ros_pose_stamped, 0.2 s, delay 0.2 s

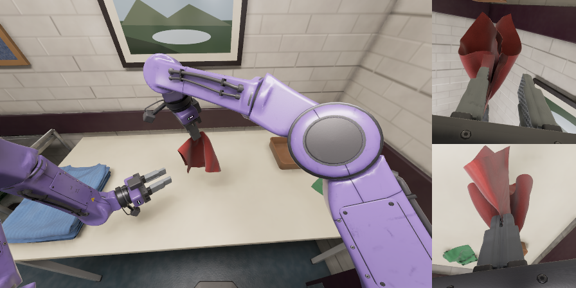R 526 69 365, 14 -22 -97, 83 56 0, 2. L 464 186 222, 61 -79 -8, 79 61 0, 38. Base. Head 0 43. Camera 133 0 692, 73 0 -68, 0 -100 0
right_pose: {position: {x: 0.5260, y: 0.0694, z: 0.3654}, orientation: {x: 0.466, y: 0.875, z: -0.063, w: 0.115}}
right_gripper: {position: 0.0020}
left_pose: {position: {x: 0.4640, y: 0.1861, z: 0.2215}, orientation: {x: 0.323, y: 0.660, z: -0.299, w: 0.609}}
left_gripper: {position: 0.0377}
base: {forward: 0.0000, left: 0.0000, turn_left: 0.000}
head: {pan: 0.001, tilt: 0.752}

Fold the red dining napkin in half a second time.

right_pose: {position: {x: 0.5448, y: 0.0629, z: 0.3500}, orientation: {x: 0.466, y: 0.875, z: -0.062, w: 0.115}}
right_gripper: {position: 0.0000}
left_pose: {position: {x: 0.4614, y: 0.1376, z: 0.2125}, orientation: {x: 0.237, y: 0.697, z: -0.216, w: 0.641}}
head: {pan: -0.002, tilt: 0.753}
